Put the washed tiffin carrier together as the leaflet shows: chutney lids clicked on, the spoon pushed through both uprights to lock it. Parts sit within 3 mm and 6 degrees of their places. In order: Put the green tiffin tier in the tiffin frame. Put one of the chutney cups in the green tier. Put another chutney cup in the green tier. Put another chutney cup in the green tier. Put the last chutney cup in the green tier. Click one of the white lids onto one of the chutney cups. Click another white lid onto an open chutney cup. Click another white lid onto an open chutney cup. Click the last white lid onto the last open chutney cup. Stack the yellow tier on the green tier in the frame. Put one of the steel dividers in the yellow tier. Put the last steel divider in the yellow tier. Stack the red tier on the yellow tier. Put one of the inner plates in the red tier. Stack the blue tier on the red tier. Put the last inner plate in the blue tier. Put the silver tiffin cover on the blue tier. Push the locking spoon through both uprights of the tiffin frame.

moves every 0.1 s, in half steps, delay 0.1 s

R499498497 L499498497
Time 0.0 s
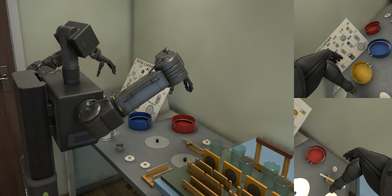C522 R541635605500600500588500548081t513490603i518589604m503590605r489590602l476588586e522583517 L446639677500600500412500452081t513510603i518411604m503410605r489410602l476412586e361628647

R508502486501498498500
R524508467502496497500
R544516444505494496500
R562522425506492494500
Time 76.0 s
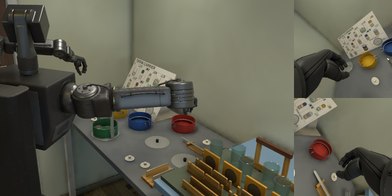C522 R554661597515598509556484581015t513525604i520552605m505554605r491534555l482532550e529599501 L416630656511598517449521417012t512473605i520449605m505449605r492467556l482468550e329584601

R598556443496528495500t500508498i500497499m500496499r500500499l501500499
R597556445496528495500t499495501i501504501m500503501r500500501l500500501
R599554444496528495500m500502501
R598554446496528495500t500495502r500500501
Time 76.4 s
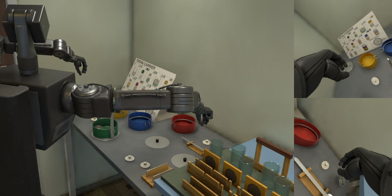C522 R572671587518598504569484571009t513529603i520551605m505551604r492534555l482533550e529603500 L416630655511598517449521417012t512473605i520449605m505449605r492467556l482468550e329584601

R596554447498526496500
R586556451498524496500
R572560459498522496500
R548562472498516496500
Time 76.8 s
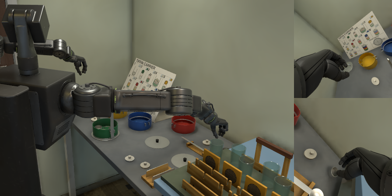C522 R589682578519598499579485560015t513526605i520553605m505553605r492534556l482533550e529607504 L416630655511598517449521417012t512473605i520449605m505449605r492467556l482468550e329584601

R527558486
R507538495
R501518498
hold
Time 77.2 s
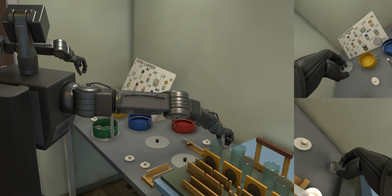C522 R595691575520598497582485556015t513526605i520553605m505553605r492534556l482533550e528613510 L416630656511598517449521417012t512473605i520449605m505449605r492467556l482468550e329584601

hold
hold
R495518501
R494536503
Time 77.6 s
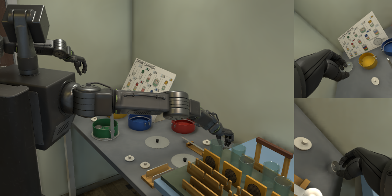C522 R595691575521598497582484556015t513526605i520553605m505553605r492534556l482533550e528614511 L416630655511598517449521417012t512473605i520449605m505449605r492467556l482468550e329584601

R494546503
R496540502
R496524500
hold
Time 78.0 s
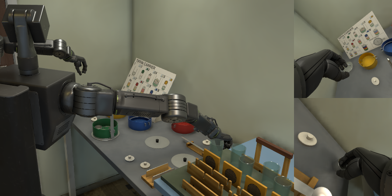C522 R594699576521598497582484556015t513526605i520553605m505553605r492534556l482533550e526618514 L416630656511598517449521417012t512473605i520449605m505449605r492467556l482468550e329584601

hold
R497498498
hold
hold
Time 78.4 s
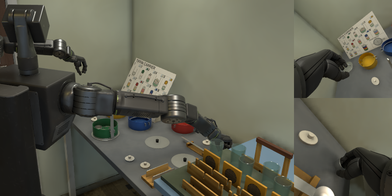C522 R594700576521598497582484556015t513526605i520553605m505553605r492534556l482533550e526619515 L416630655511598517449521417012t512473605i520449605m505449605r492467556l482468550e329584601

Rt500504500i500498500m500498500
Rt500506500i500495500m500495500
Rt500506500
Rt500506500i500495500m500495500
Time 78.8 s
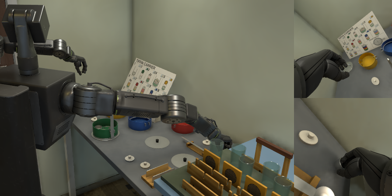C522 R594700576521598497582484556008t513530605i520550605m505550605r492534556l482533550e526619515 L416630656511598517449521417012t512473605i520449605m505449605r492467556l482468550e329584601

Rt500505500i500495500m500495500
Rt500505500i500495500m500495500
Rt500503499i499499500m500499500
Rt501510496i499497498m499497498r500500499l500500499
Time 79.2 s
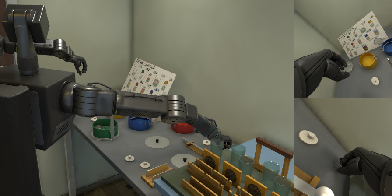C522 R594700576521598497582484556001t513532606i521546606m506546606r492534556l482533550e526619515 L416630656511598517449521417012t512473605i520449605m505449605r492467556l482468550e329584601

Rt502517493i498494497m499495496r500500497l500500498
Rt502519491i498491496m499492495l501500498
R496492500t502518492l501500498
R485470505m500491496r500500498l501501498
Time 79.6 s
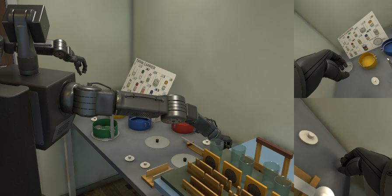C522 R594700576521598497582484556000t513535604i520546605m505547605r492534553l482533548e526619515 L416630656511598517449521417012t512473605i520449605m505449605r492467556l482468550e329584601

R469448514500498500500t501516493r500500498
R441440530500492500500r500500498l500500498
R413444547500486500500
R395452557500484500500r500500498l500500498e505466487
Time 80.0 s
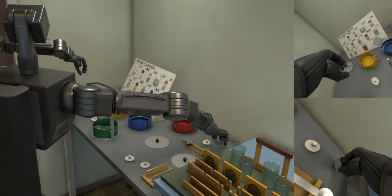C522 R588692579521598498580484558000t513535604i520546605m506546605r492534551l482534546e527615511 L416630655511598517449521417012t512473605i520449605m505449605r492467556l482468550e329584601

R389454560500484500500
R388456562500484500500
R386456561500484500500r500501498l500501498
R386456561499484502500
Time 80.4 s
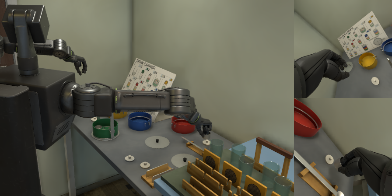C522 R570685590522598500574484565000t513535604i520546605m506546605r492534549l482534545e528610509 L416630656511598517449520417012t512473605i520449605m505449605r492467556l482468550e329584601

R386456561499486502500
R387456564499486502500e492482542
R388458562500484500500t502516493m498491495r500501499e489482547
R388456562502484501500e488478549
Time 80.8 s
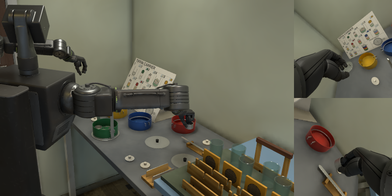C522 R550677601521598501568484571000t513535604i520546605m506546605r492535548l482535543e528608513 L416630655511598517449521417012t512473605i520449605m505449605r492467556l482468550e329584601

R389456560502484501500
R389458560499484502500
R389456560499486502500
R388456562500486500500
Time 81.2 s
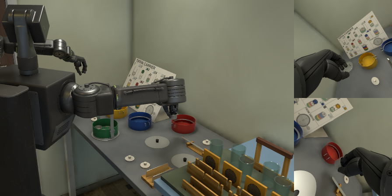C522 R531670612521598503561484578000t513535604i520546605m505546605r492536547l482535543e525604522 L416630656511598517449521417012t512473605i520449605m505449605r492467556l482468550e329584601

R389456560500486500500e468482567
R391456561500484500500e462480573
R391456561500484500500e456478572
R389458560500484500500e453484572
